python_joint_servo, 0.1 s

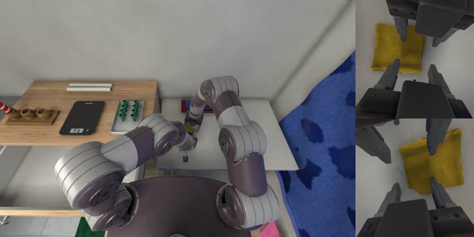R joints -11 54 17 81 10 32 -161, 483 -84 49, -8 8 -99, 28 96 5, 66. L joints -45 14 81 65 62 -21 -37, 410 -60 57, 55 -11 -83, -28 -96 -6, 65. Torso joints 735. Base. Head 0 55. Camera 14 0 823, 57 0 -82, 0 -100 0
right.servo_j([-0.199, 0.939, 0.297, 1.413, 0.168, 0.558, -2.809])
right.gripper.move(0.066)
left.servo_j([-0.783, 0.251, 1.417, 1.132, 1.076, -0.360, -0.653])
left.gripper.move(0.065)
torso.move(0.735)
base.move(0.000, 0.000, 0.000)
head.move(0.001, 0.961)

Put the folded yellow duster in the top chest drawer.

right.servo_j([-0.198, 0.991, 0.303, 1.377, 0.175, 0.540, -2.817])
right.gripper.move(0.065)
left.servo_j([-0.786, 0.332, 1.436, 1.046, 1.045, -0.374, -0.619])
left.gripper.move(0.063)
head.move(0.003, 0.961)
